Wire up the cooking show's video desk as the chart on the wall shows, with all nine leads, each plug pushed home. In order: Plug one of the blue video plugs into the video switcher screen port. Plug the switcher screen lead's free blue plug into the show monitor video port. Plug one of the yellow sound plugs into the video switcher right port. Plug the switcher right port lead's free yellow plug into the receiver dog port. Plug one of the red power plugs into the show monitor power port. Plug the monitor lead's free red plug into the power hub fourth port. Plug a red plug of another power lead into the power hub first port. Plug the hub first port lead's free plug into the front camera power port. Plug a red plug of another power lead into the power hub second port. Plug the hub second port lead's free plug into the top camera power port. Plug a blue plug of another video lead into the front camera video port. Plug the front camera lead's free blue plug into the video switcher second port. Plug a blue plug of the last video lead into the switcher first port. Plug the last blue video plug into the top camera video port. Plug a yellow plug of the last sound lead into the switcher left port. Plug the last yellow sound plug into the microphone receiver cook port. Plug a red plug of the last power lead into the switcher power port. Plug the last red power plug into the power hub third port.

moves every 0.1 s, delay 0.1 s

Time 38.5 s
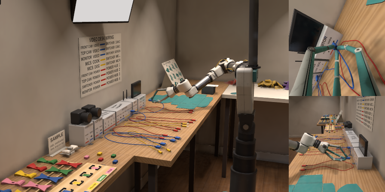C513 R517660925420547536543588480007t500485701i506503700m494504700e657591918

R497509501501497503500
hold
hold
R500498499
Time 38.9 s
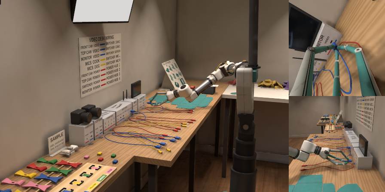C513 R516665926415542532540591485007t500485701i506503700m494504700e657595918

hold
R497497500499500500500
R493497501498501500500
R490496502497502499500
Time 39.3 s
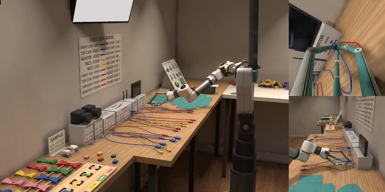C513 R515665927415542532540591484007t500485701i506503700m494504700e657595918

R490496501497502499500
R493497501497502499500
R496497500
R498498500
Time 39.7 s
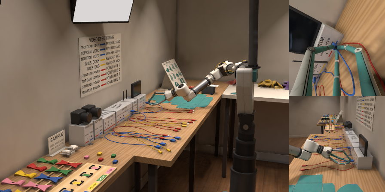C513 R512665928416544532540590480007t500485701i506503700m494504700e654595918

R499498499
hold
hold
R499499498
R498501498
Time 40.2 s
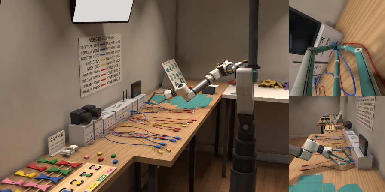C513 R512665928417545532540589480007t500485701i506503700m494504700e653595918

R496501498
R496501499
R496501499
R497500499
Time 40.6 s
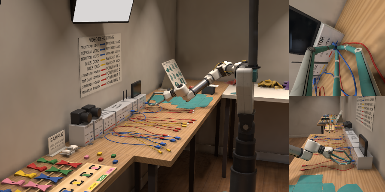C513 R510666928417545532540589480007t500485701i506503700m494504700e652595917

R497499499
R498498500
R499498500501500503500
R500498499502500506500
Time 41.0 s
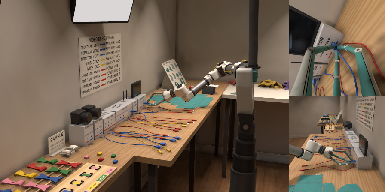C513 R510666928417545532540589480007t500485701i506503700m494504700e651595917

R500499499504500509500i499500500m501499500
R501499499505499511500i498500500
R501499499506499513500i497499500m501497500
R501500499505499514500i497496499m501493499
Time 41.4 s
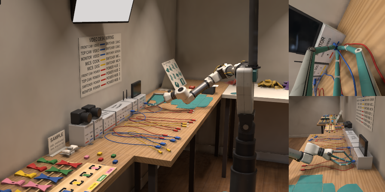C513 R509666928413535534532593483007t500487700i506506700m494506700e652600917

R501500499504499511500i496493498m501490498
Ri497491497m502489498
R499497498
hold
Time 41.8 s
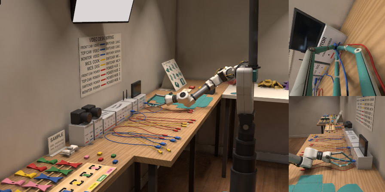C513 R510666928409525534522597487006t500485701i505504700m494503700e654605916

Rt500507498i501499500
hold
Rt500503498i497497497m501501499
Rt500504498i491493496m501500500
